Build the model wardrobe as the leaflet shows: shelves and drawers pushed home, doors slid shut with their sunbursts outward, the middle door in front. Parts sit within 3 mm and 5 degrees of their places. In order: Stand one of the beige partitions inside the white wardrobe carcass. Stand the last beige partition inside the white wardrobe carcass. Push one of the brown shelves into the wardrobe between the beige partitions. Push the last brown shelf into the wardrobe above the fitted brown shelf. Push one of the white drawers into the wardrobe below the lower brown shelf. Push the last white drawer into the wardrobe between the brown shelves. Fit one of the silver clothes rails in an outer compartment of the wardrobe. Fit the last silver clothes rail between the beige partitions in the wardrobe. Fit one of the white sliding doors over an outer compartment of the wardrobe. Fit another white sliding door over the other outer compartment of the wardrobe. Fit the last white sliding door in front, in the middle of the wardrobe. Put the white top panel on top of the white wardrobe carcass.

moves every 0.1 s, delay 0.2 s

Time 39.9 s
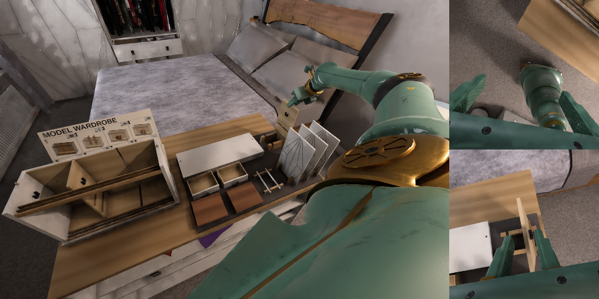C546 R581612429479584551592500539032e593547331 L390591249501600500574500567110e377540178 E457546

R500509500
hold
hold
R500499499500500500468
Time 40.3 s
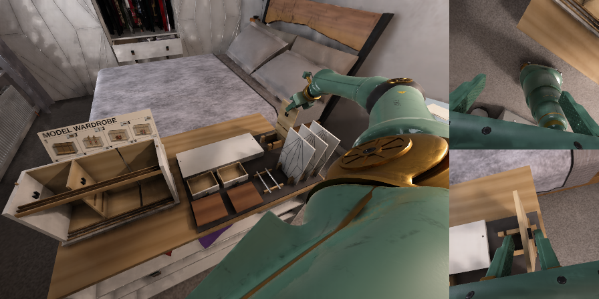C546 R581617429479584551592500539032e591550332 L390591249501600499574500567110e377540178 E457546

hold
hold
hold
hold
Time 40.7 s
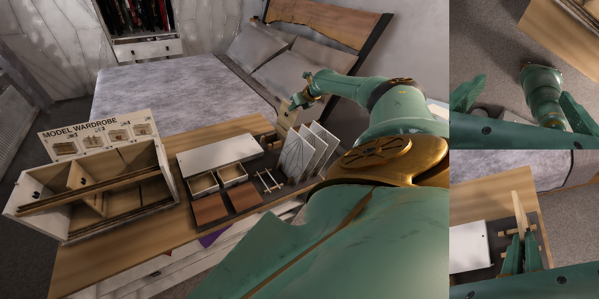C546 R581617429479584551592500539006e592550332 L390591249501600500574500567110e377540178 E457546

hold
R500487500
R500475500
R500465499
R499462499
R497460500
